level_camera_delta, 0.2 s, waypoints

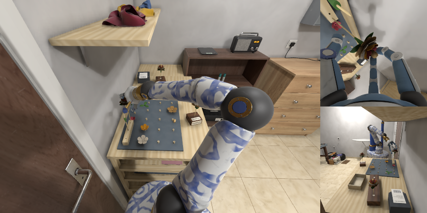R -188 421 575, -59 57 58, -38 -82 42, 61, tips 0 -83 146, 14 8 149, -14 7 148. Base. Camera 1505, 0 65 76, 100 0 0

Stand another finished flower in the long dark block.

R508490505495518496485t500500500i496499499m504500499 B500500500
